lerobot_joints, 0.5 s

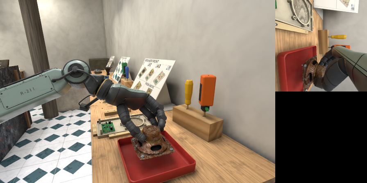R joints -22 -11 119 -27 -56 -31, 549 68 88, 48 -57 -67, 77 64 0, 44, tips 21 25 149, 27 88 150, 5 88 150, -16 80 146. Torso joints 677. Base. Camera 514 -307 310, 1 97 -26, 100 -2 -4
{"j1.pos": -21.9, "j2.pos": -11.1, "j3.pos": 119.2, "j4.pos": -27.0, "j5.pos": -56.4, "j6.pos": -31.0, "grip.pos": 38, "thumb_x.pos": 20.7, "thumb_y.pos": 25.0, "thumb_z.pos": 148.5, "index_x.pos": 27.0, "index_y.pos": 88.0, "index_z.pos": 149.9, "middle_x.pos": 5.4, "middle_y.pos": 88.0, "middle_z.pos": 150.1, "ring_x.pos": -16.0, "ring_y.pos": 80.3, "ring_z.pos": 145.5, "t1.pos": 677.4, "forward.pos": 0.0, "left.pos": 0.0, "turn_left.pos": 0.0}

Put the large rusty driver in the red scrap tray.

{"j1.pos": -21.1, "j2.pos": -11.8, "j3.pos": 115.6, "j4.pos": -26.5, "j5.pos": -51.6, "j6.pos": -30.8, "grip.pos": 25, "thumb_x.pos": 22.6, "thumb_y.pos": 64.0, "thumb_z.pos": 135.6, "index_x.pos": 26.7, "index_y.pos": 62.3, "index_z.pos": 142.8, "middle_x.pos": 5.5, "middle_y.pos": 71.0, "middle_z.pos": 145.1, "ring_x.pos": -16.0, "ring_y.pos": 80.3, "ring_z.pos": 145.6, "t1.pos": 677.6, "forward.pos": 0.1, "left.pos": 0.0, "turn_left.pos": 0.0}
